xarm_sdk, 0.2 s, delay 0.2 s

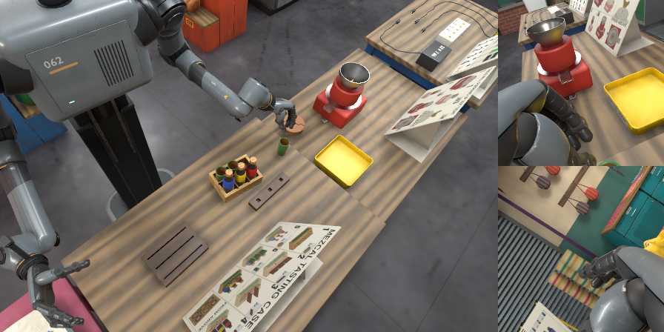R 459 -284 218, 60 79 14, 80 -60 0, 96, tips 17 -13 122, 29 106 123, 6 107 125, -18 107 121. L 350 488 133, 37 4 -93, 11 -99 0, 11, tips 16 -33 123, 25 -61 125, 6 -61 125, -13 -41 67. Camera 748 -97 979, -35 38 -86, 63 78 8
right.set_servo_cartesian([459.1, -284.5, 218.0, 2.1, -82.1, -129.2])
right.set_gripper_position(850)
right.move_thumb(16.9, -12.7, 121.9)
right.move_index(29.1, 106.0, 123.5)
right.move_middle(5.6, 107.0, 124.6)
right.move_ring(-18.0, 106.8, 121.1)
left.set_servo_cartesian([349.6, 488.5, 133.3, -180.0, -22.1, 6.3])
left.set_gripper_position(98)
left.move_thumb(16.2, -33.2, 123.2)
left.move_index(24.8, -60.9, 124.7)
left.move_middle(5.6, -60.7, 124.7)
left.move_ring(-13.1, -40.6, 66.5)

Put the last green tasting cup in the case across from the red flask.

right.set_servo_cartesian([459.4, -284.2, 217.9, 2.0, -82.1, -129.1])
right.move_thumb(16.8, -12.7, 121.9)
right.move_index(29.1, 105.9, 123.5)
left.set_servo_cartesian([361.1, 488.1, 91.3, -179.9, -22.1, 6.3])
left.move_thumb(16.3, -33.3, 123.2)
left.move_index(24.7, -60.9, 124.7)
left.move_middle(5.6, -60.3, 124.2)
left.move_ring(-13.4, -40.7, 66.0)
